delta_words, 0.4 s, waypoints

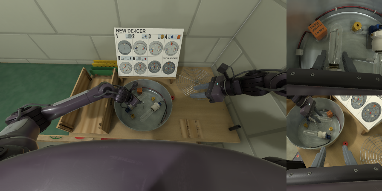R 250 436 281, -55 76 34, 53 0 85, 43. L -39 644 350, 37 87 34, 69 -1 -73, 41. Base. Camera 686, 0 86 51, 100 0 0

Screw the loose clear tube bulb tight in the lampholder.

R right 0 L right 2 near 1 tipaway 21 tipleft 20 B500500500
